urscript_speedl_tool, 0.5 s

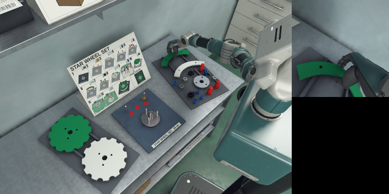R 180 1007 1094, 0 100 0, -51 0 86, 29, tips 14 23 124, 25 67 126, 7 68 125, -10 41 57, -22 41 52. Base. Camera 1812, 0 80 59, 100 -1 0

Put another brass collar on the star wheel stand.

speedl(in_tool([-0.028, -0.072, -0.006, 0.00, 0.00, -0.04]), a=5)
rq_move(217)
set_thumb([0.004, 0.001, 0.000])
set_index([0.000, 0.000, 0.000])
set_middle([0.000, 0.000, 0.000])
set_ring([-0.001, 0.005, -0.003])
set_little([-0.001, 0.002, -0.004])
set_base([0.000, 0.000, 0.000])
